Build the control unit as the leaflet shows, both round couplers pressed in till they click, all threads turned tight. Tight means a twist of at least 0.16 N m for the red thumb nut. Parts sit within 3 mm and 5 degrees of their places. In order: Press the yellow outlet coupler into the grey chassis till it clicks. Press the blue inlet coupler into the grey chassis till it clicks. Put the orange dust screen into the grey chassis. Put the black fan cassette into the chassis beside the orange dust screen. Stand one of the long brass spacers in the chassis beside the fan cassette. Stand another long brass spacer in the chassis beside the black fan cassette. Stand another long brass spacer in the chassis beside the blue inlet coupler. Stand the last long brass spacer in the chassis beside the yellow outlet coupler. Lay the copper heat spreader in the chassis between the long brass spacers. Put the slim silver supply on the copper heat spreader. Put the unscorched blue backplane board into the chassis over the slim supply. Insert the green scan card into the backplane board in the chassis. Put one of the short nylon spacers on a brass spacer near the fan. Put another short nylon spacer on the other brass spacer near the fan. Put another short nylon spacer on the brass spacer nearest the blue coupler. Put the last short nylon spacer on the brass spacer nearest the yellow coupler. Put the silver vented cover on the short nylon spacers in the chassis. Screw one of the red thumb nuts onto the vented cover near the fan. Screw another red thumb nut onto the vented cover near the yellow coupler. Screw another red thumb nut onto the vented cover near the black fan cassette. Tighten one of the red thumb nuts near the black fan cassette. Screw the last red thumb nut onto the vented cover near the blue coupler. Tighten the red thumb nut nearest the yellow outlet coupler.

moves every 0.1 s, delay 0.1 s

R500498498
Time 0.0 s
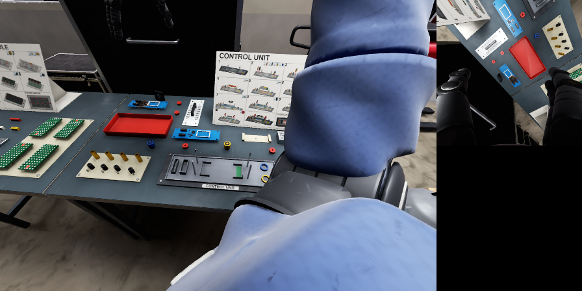C548 R437528407499600500427499431153t500408677i515590678m485590678e541445365 E455548

R500497498
R500494498e499498502
R500490498e499493503
R500485498e500488503
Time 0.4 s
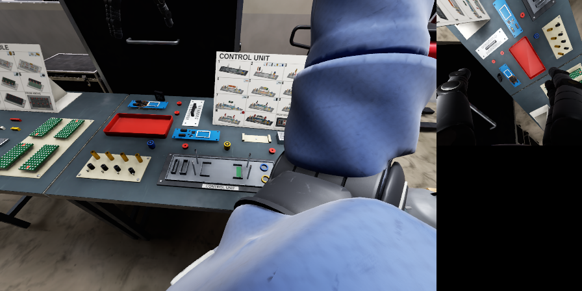C548 R437527407499600500427499431153t500408677i515590678m485590678e541445365 E455548

R500481498e499484503
R500478498e499481502
R500474498e498478500
R500471498e498477499
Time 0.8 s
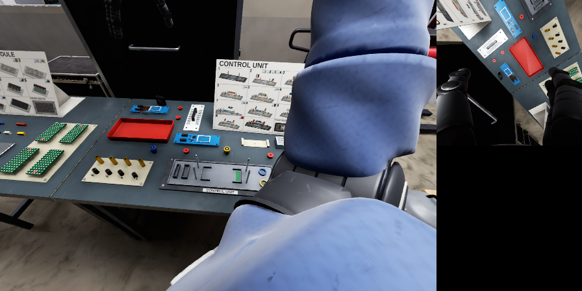C548 R437528407499600500427499431153t500408677i515590678m485590678e541446365 E455548

R500474498e499479501
R500475499e499480502
R500477499e499481502
R500478498e499481502
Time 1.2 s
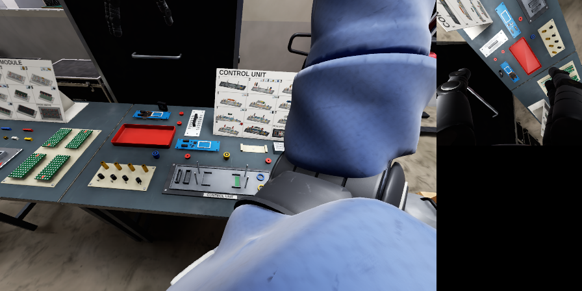C548 R438526407499600500427499431153t500408677i515590678m485590678e541445364 E455548

R500478498e499481502
R500478498e499481503
R500477498e499480502
R500478498e499481503
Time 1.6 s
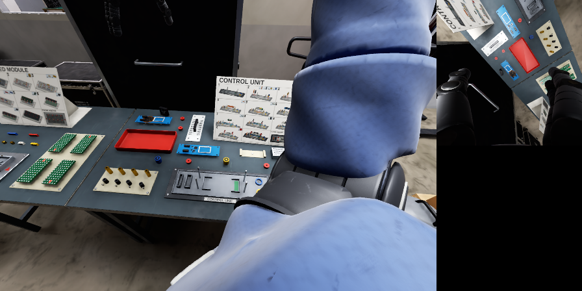C548 R438526407499600500427499431153t500408677i515590678m485590678e541445364 E455548

R500478498e499481503
R500477498e499480502
R500477498e499481502
R500478498e499482503
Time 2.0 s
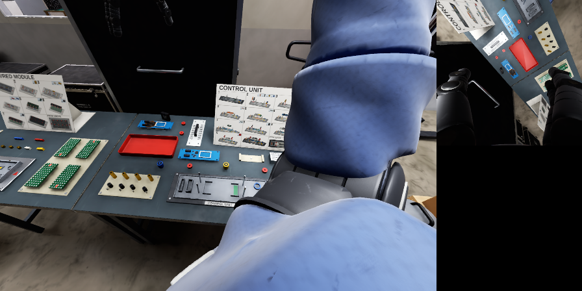C548 R438526407499600500427499431153t500408677i515590678m485590678e541445364 E455548

R500477498e499481502
R500478498e499481502
R500477498e499481502
R500479498e499482503
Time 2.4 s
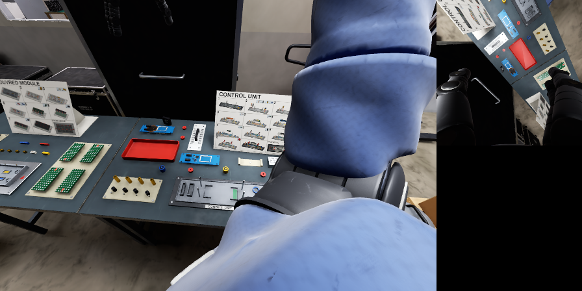C548 R438526407499600500427499431153t500408677i515590678m485590678e541445364 E455548

R500478498e499481503
R500477498e499480502
R500477497e499480502
R500478497e499481503
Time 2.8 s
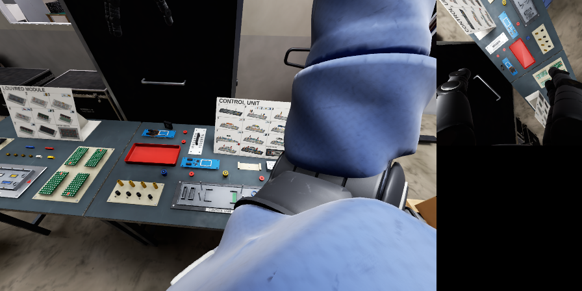C548 R438526407499600500427499431153t500408677i515590678m485590678e541445364 E455548

R500477498e499481503
R500477498e499481502
R500478498e499481502
R500480498e499482504
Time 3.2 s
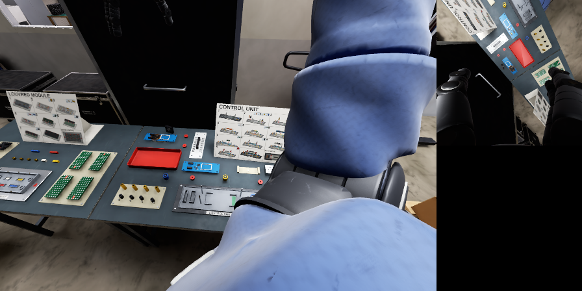C548 R438526406499600500427499431153t500408677i515590678m485590678e541444364 E455548

R500483498e500483506
R500488498e500488505
R500492498e499495503
hold
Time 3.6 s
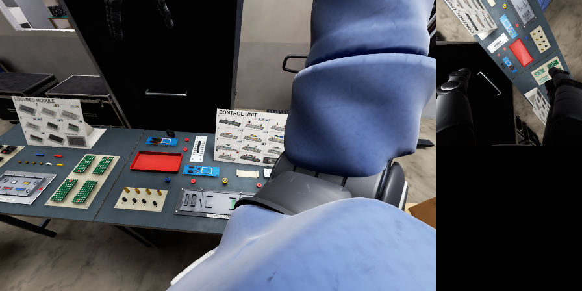C548 R438528407499600500427499431153t500408677i515590678m485590678e541445365 E455548

hold
R500498497
hold
hold
B500501498
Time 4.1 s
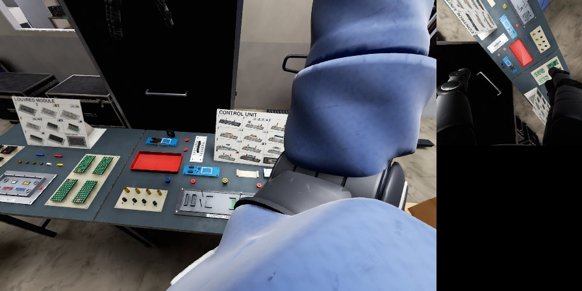C548 R438528406499600500427499431153t500408677i515590678m485590678e541445364 E455548

B500504492
B501509482
B501514471
B502519460
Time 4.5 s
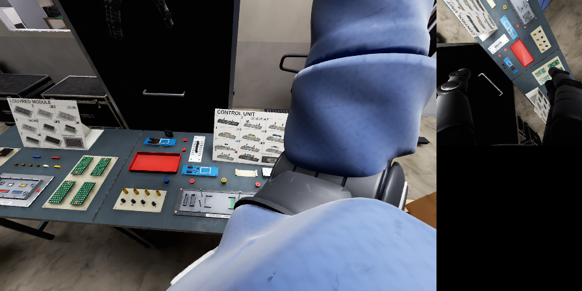C548 R437528406499600500427499431153t500408677i515590678m485590678e541445364 E455548

B502524450
B503529441
B503533433
B504535427
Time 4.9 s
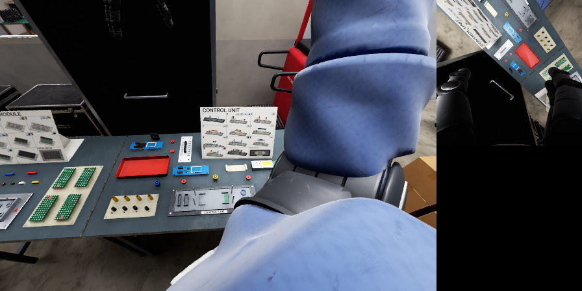C548 R437528406499600500427499431153t500408677i515590678m485590678e543444362 E455548

B504537422
B505539419
B505540418
B505540417
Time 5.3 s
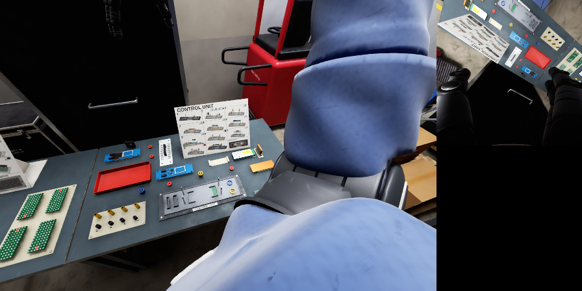C548 R437528406499600500427499431153t500408677i515590678m485590678e541445364 E455548

B504539419
B504538422
B504535428
B504532434
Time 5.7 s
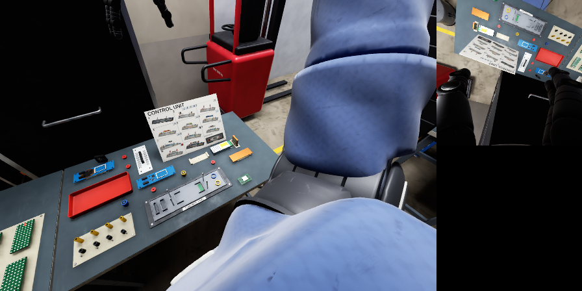C548 R437528406499600500427499431153t500408677i515590678m485590678e541445365 E455548

B503528441
B502524451
B502520460
B501514471
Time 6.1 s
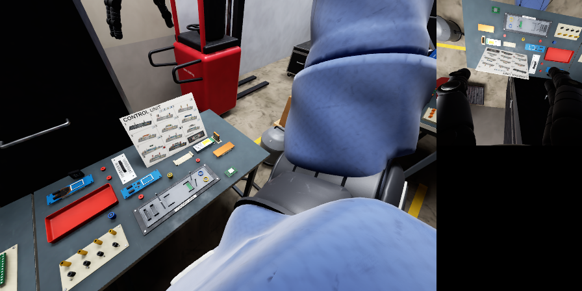C548 R438528407499600500427499431153t500408677i515590678m485590678e541445365 E455548

B500508482
B500504492
hold
hold
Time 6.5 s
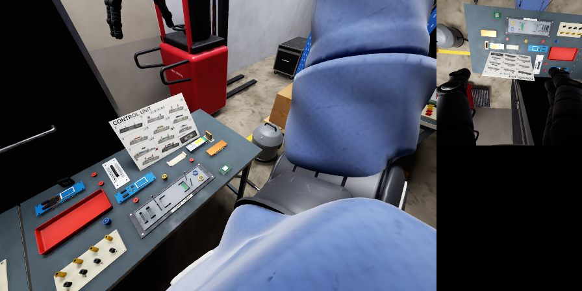C548 R438528407499600500427499431153t500408677i515590678m485590678e541445365 E455548

hold
hold
hold
hold
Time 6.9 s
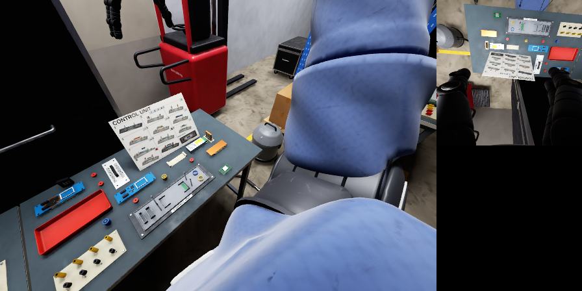C548 R438528406499600500427499431153t500408677i515590678m485590678e541445364 E455548

hold
hold
E510499
E535495
E568491
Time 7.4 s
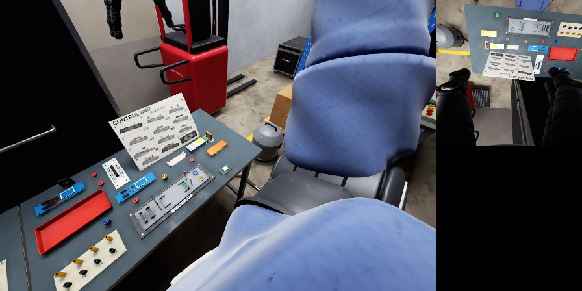C548 R439528407499600500427499432153t500408677i515590678m485590678e542445364 E456548

E596487
E608485
E598486
E569490
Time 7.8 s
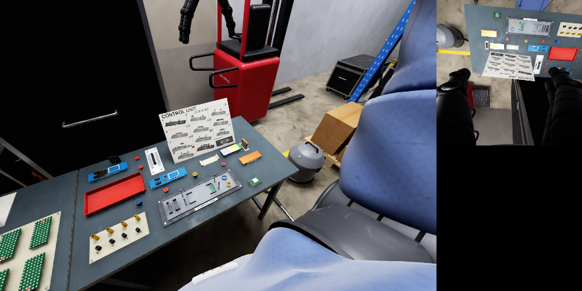C546 R499529414499600500409499459153t500408677i515590678m485590678e583446340 E475545

hold
hold
hold
hold
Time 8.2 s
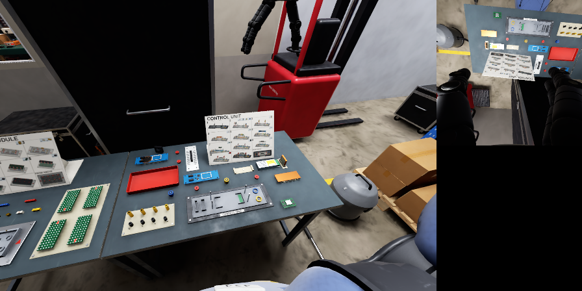C544 R543529406499600500402499482153t500408677i515590678m485590678e606446315 E488543

hold
hold
R502504496500499500500e502499497
R506512492500498500500e505496491
R513525487500495500500e512497485
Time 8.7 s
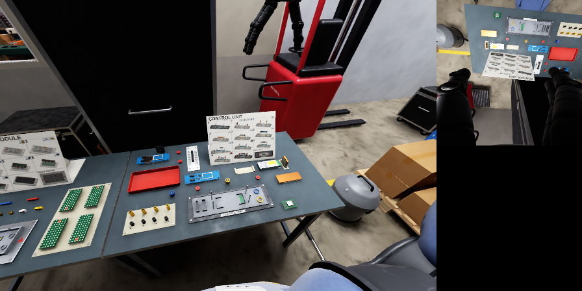C544 R544531405499600500402499481153t500408677i515590678m485590678e607445312 E488543

R520536483501493500500e525507488
R526546479501492500500
R528550478500491501500
R529553478500491500500
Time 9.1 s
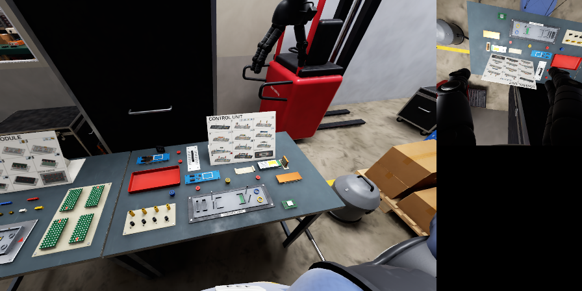C544 R551545400500600501404500473153t500408677i515590678m485590678e616448308 E488543

R528552478500491500500
R526552477500491500500
R526551476500491500500e539533497
R527551477500491500500e538535496
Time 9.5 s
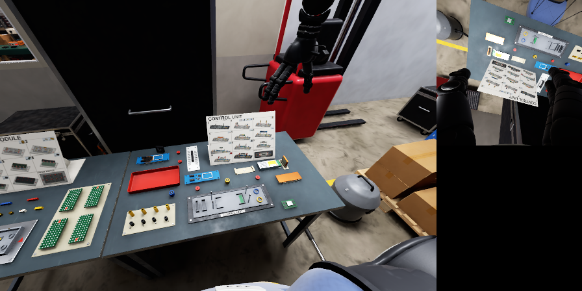C544 R563568390499600500408499461153t500408677i515590678m485590678e632459305 E488543

R529552477500491500500e536536495
R529552478500491500500e534536494
R528551477500491500500e532536494
R527552477500491500500e532538493
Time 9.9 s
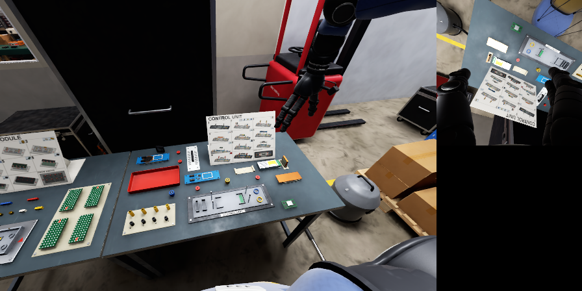C544 R575590381499600500414499449153t500408677i515590678m485590678e646473303 E488543

R527552477501491499500e531539492
R528551478501491499500e530541491
R528552477500491500500
R528552477500491500500
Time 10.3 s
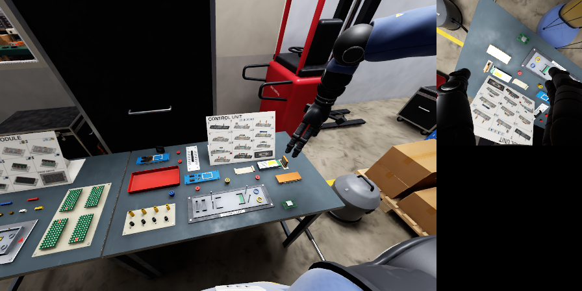C544 R587613372499600500422500438153t500408677i515590678m485590678e659488299 E488543

R528551477500491499500
R526548479500491499500
R523543481500492499500
R518536484501494499500
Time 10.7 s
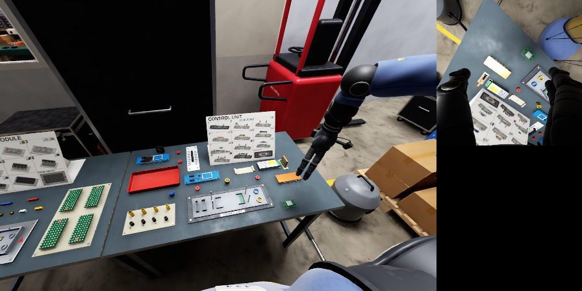C544 R598635363499600499431499428153t500408677i515590678m485590678e669506293 E488543

R514527487501496499500e516535486
R510518491500497500500e511527489
R506510495500498500500e507516492
R502504497e503509497
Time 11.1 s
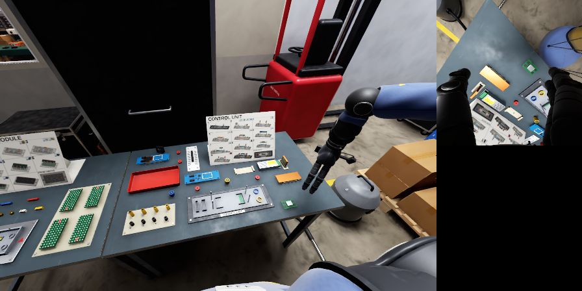C544 R605648358499600500436499423153t500408677i515590678m485590678e675519288 E488543

hold
hold
hold
R499498499
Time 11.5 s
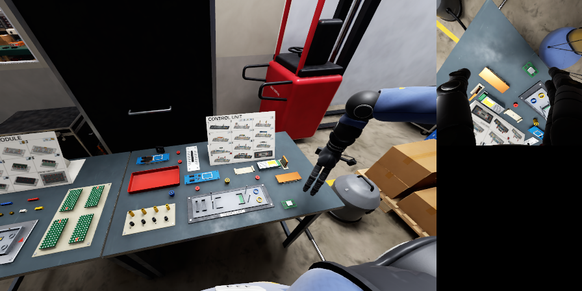C544 R605649357499600500437499422153t500408677i515590678m485590678e676520287 E488543

hold
R499497499
R498497498
R498497498
hold
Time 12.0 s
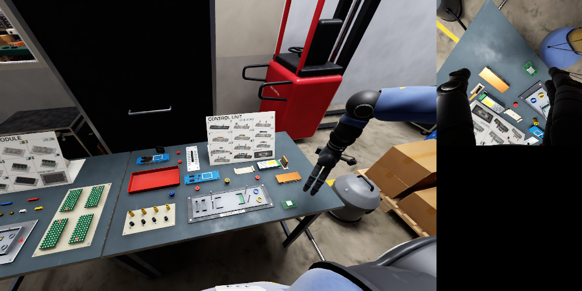C544 R605649357499600500437499422153t500408677i515590678m485590678e676520287 E488543

hold
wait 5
R500498498
hold
R501499498
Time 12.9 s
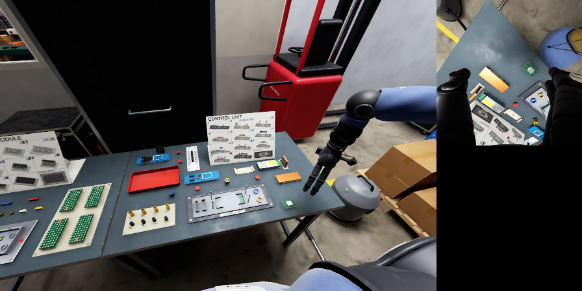C544 R605649357499600500437499422153t500408677i515590678m485590678e676520287 E488543

R501499498500501500500
R501499498e502502496
R501498498
R501498497500501500500
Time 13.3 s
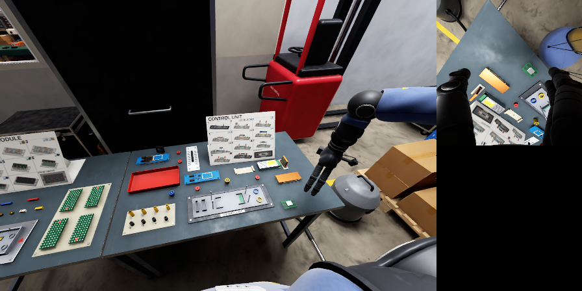C544 R606649356499600500436499423153t500408677i515590678m485590678e676521286 E488543

R501499497
R501499497500501500500
R502499497501501500500
R502499497e502504494
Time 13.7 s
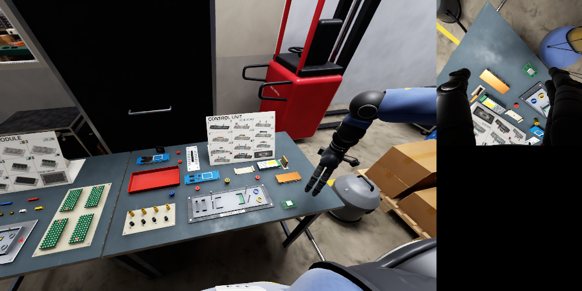C544 R607649356499600500435499424153t500408677i515590678m485590678e678523283 E488543

R502499497500502500500
R502499497
R501499497500501500500
R502499497500501500500
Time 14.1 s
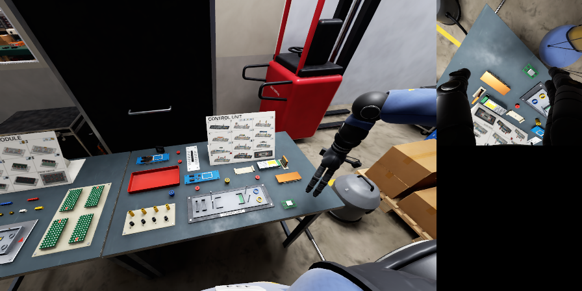C544 R609649355498600500434499425153t500408677i515590678m485590678e678522282 E488543

R502500496500502500500
R501500496e505508492
R501500496500501500500e505510492
R501500496500502501500e504509492
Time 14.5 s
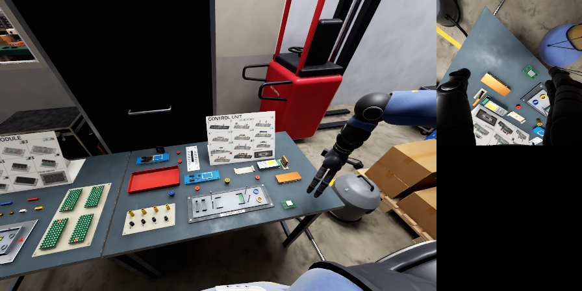C544 R610649354498600500432499427153t500408677i515590678m485590678e679525279 E488543

R501500496e504506492
R501500496500501500500e504507493
R500501496500501500500e504507493
R500501496500502500500e503506494
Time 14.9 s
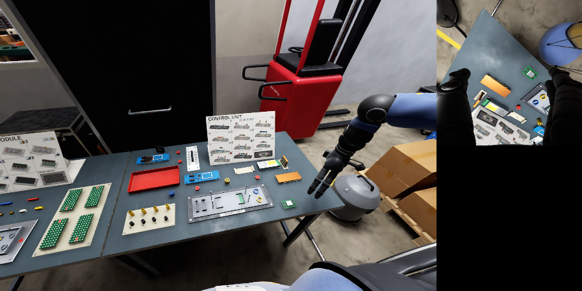C544 R610650353497600500431498428153t500408677i515590678m485590678e680527277 E488543

R500501496500502501500e502505494
R500501496e503505493
R499501496500501501500e502507495
R499501496500502501500e501507496
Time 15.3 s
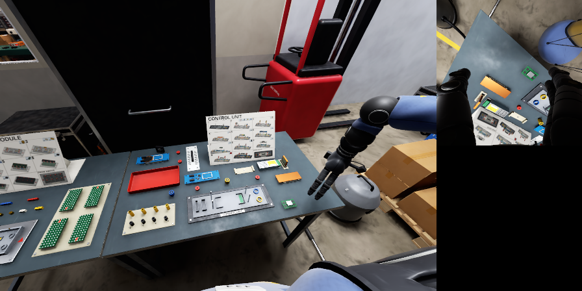C544 R611651351496600500429497429153t500408677i515590678m485590678e681529274 E488543

R498501496e502507495
R498502496500501501500e501507496
R497502496500501501500e502507495
R497502496500501501500e502507495
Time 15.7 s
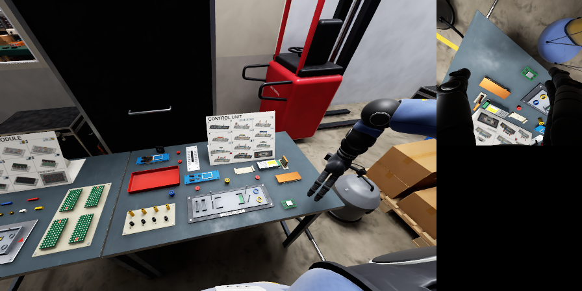C544 R610652350494600500428496431153t500408677i515590678m485590678e682533273 E488543

R496502497500501501500e502507496
R496502497499501501500e501507499
R496503496499501501500e502508497
R495502497500501501500e502507496
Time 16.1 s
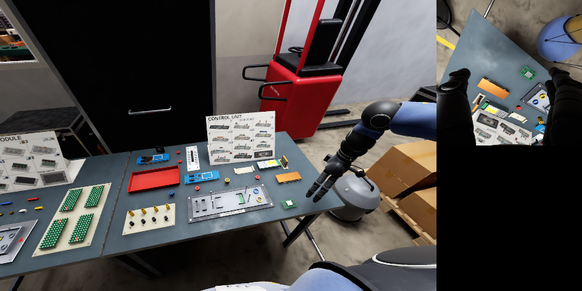C544 R609654349493600500427494432153t500408677i515590678m485590678e683537271 E488543

R494502497500501501500e501507498
R494502497e502507498
R494502498500500501500e500508500
R493502498e502508498
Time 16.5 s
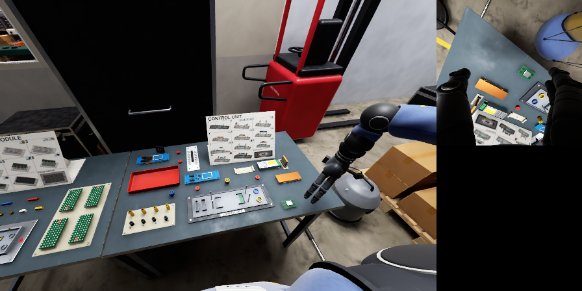C544 R607655348491600500426493433153t500408677i515590678m485590678e683541271 E488543

R493502499500500501500e500507501
R493503498499501501500e501508500
R493502498499501501500e501506500
R492502498500500501500e500507501
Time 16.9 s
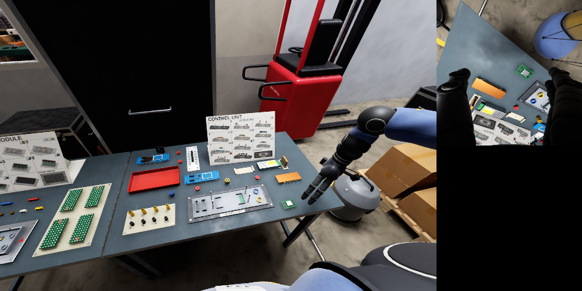C544 R605657348489599499426492433153t500408677i515590678m485590678e684545271 E488543

R492501499500499501500e501506501
R491501500e500506503
R491502499500500501500e500506503
R491501500500500501500e500506503
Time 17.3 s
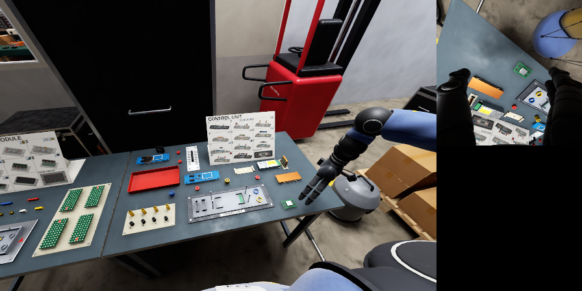C544 R602658348488599499427490433153t500408677i515590678m485590678e683548273 E488543

R491501500500499501500e499506504
R491501500e499505504
R491500500500499501500e499504505
R491500500e499504504
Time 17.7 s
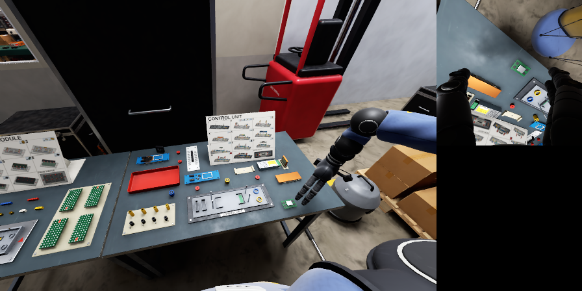C544 R599659349487599499427489432153t500408677i515590678m485590678e683551275 E488543

R492500500500499500500
R492499501500499500500
R491499501500499500500
R491499501500499500500
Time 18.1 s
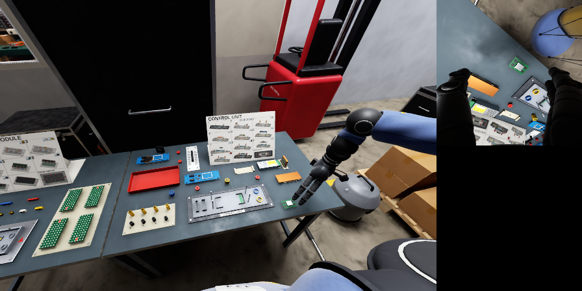C544 R595660349486599498428489431153t500408677i515590678m485590678e682554277 E488543

R492499501500499500500
R492498502500498500500
R492498502
R493498501e499500507
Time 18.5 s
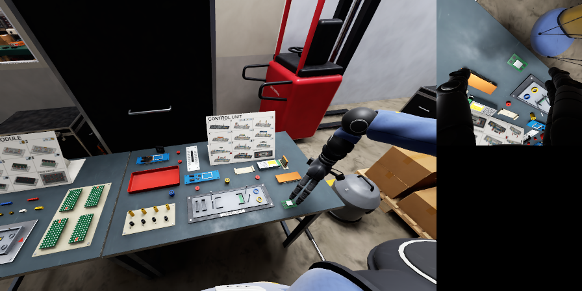C544 R592660351486599498430488430153t500408677i515590678m485590678e681558281 E488543

R494498501500499499500
R493497502
R493498501500498499500
R494497501
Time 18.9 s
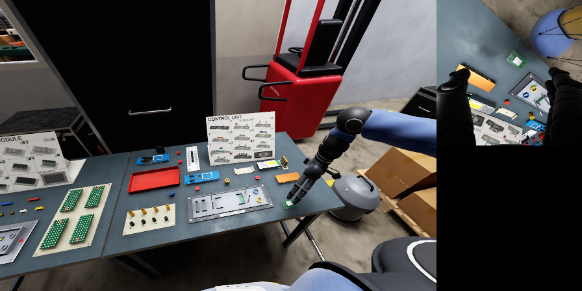C544 R590660352487599497431489429153t500408677i515590678m485590678e680559285 E488543

R494497501500498499500
R495497502e499496506
R495496502501499499500e499489507
R495495503501499499500
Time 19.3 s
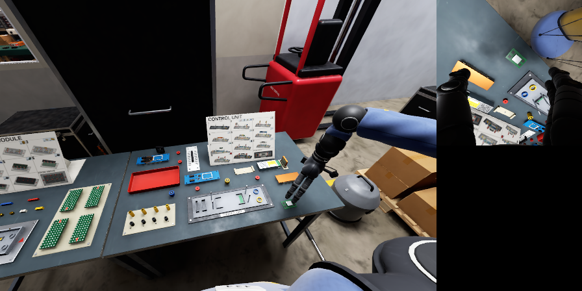C544 R588660353488599497432490427153t500408677i515590678m485590678e679560287 E488543

R495495502501498499500
R496495503
R497496502500499498500
R497496501500499498500
